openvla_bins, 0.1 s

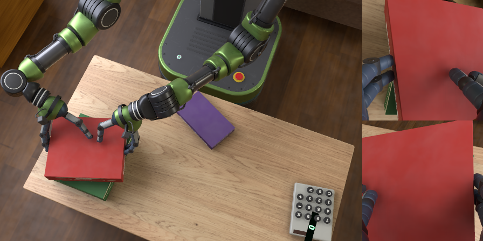R -358 63 1274, 30 85 42, -95 26 17, 125, tips 0 -72 146, 12 71 146, -12 71 146. L -212 73 1272, -45 69 57, -89 -37 -25, 73, tips 0 45 145, 12 -45 147, -12 -45 146. Camera 1760, -1 -36 -93

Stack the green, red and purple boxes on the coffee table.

128 128 128 128 128 128 223 128 128 128 128 128 128 128 128 128 128 128 128 128 128 128 117 128 128 128 128 128 128 128 128 128
